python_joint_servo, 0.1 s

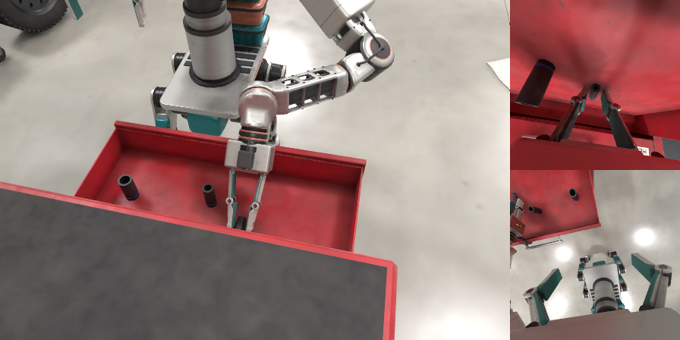R joints 141 14 -95 93 -93 112 -138, 495 -21 1052, 0 0 -100, 0 -100 0, 144. L joints 57 46 -50 106 48 -79 -107, 741 313 742, 72 0 -69, 0 100 0, 30. Torso joints 167. Camera 1174 497 1527, -58 -19 -79, -25 97 -5
right.servo_j([2.464, 0.239, -1.654, 1.627, -1.615, 1.963, -2.409])
right.gripper.move(0.144)
left.servo_j([0.993, 0.801, -0.866, 1.850, 0.834, -1.384, -1.875])
left.gripper.move(0.030)
torso.move(0.167)

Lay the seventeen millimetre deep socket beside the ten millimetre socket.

left.servo_j([1.023, 0.809, -0.853, 1.874, 0.890, -1.434, -1.867])
